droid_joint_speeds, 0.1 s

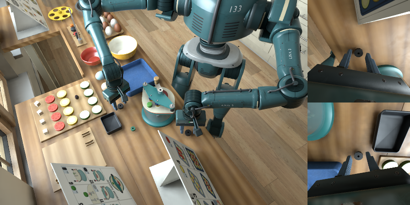R joints 94 61 -118 107 -95 66 -21, 419 -310 29, 0 0 -100, 92 -38 0, 42. L joints 81 17 -100 91 81 -78 96, 436 22 29, -1 1 -100, 34 -94 -1, 42. Torso joints 444. Base. Camera 921 92 869, -54 -25 -80, -38 92 -3

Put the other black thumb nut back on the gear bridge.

[-0.05, -0.02, -0.01, -0.01, -0.04, -0.05, 0.03, 0.61, -0.04, 0.00, -0.01, -0.01, -0.03, 0.02, 0.00, 0.62, 0.001, 0.000, 0.000, 0.00]
